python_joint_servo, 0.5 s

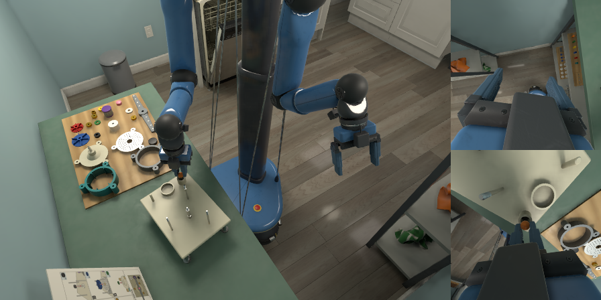R joints -30 13 97 0 -110 4, 451 -2 126, 0 0 -100, 44 -90 0, 17. L joints 58 -9 145 0 -109 -18, 254 497 267, 24 40 -88, 66 -73 -15, 94. Torso joints 839. Base. Camera 838 447 930, -52 -35 -78, -52 86 -4
right.servo_j([-0.524, 0.227, 1.686, -0.002, -1.916, 0.063])
right.gripper.move(0.017)
left.servo_j([1.015, -0.154, 2.538, -0.003, -1.897, -0.316])
left.gripper.move(0.094)
torso.move(0.839)
base.move(0.000, 0.000, 0.000)

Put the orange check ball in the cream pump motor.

right.servo_j([-0.523, 0.222, 1.668, -0.001, -1.890, 0.062])
right.gripper.move(0.000)
